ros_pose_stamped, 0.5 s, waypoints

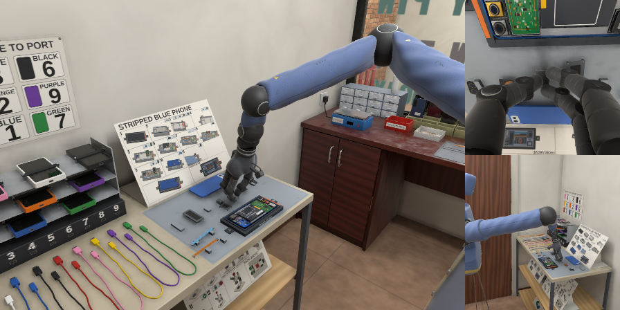R 826 -79 34, 28 -1 -96, -1 100 -1, 0, tips 0 -11 176, 15 14 178, -15 8 177. Base. Camera 84 557 636, 69 -58 -42, -65 -76 -1
pose: {position: {x: 0.8256, y: -0.0795, z: 0.0335}, orientation: {x: -0.007, y: 0.990, z: -0.005, w: 0.141}}
gripper: {position: 0.0000}
thumb: {thumb_x: 0.0000, thumb_y: -0.0107, thumb_z: 0.1759}
index: {index_x: 0.0152, index_y: 0.0140, index_z: 0.1782}
middle: {middle_x: -0.0152, middle_y: 0.0081, middle_z: 0.1769}
base: {forward: 0.0000, left: 0.0000, turn_left: 0.000}

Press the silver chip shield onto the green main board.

pose: {position: {x: 0.7584, y: -0.1020, z: 0.0501}, orientation: {x: -0.043, y: 0.999, z: 0.001, w: 0.025}}
thumb: {thumb_x: 0.0000, thumb_y: -0.0087, thumb_z: 0.1749}
index: {index_x: 0.0152, index_y: 0.0105, index_z: 0.1773}
